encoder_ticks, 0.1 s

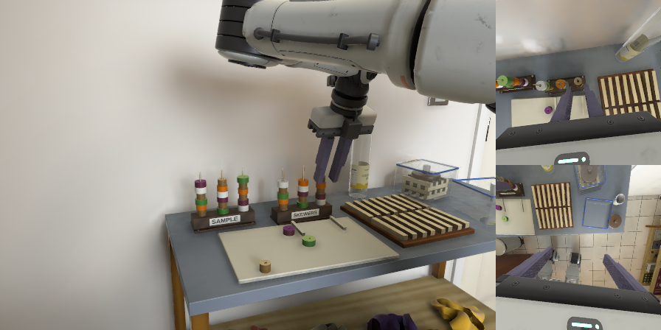R joints 126 31 -99 96 -59 97 -116, 422 -127 299, 0 0 -100, 0 -100 0, 128. L joints 99 36 -104 91 79 -74 69, 589 197 105, 33 7 -94, 20 -98 0, 28. Torso joints 285. Base. Camera -153 477 343, 96 -13 -26, -14 -99 -1
3479,2404,918,3136,1378,3149,724,128,3176,2453,866,3079,2942,1207,2837,28,285,0,0,2048

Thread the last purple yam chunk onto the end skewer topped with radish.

3478,2404,917,3136,1377,3148,724,128,3189,2472,846,3140,2929,1188,2947,34,286,0,0,2048
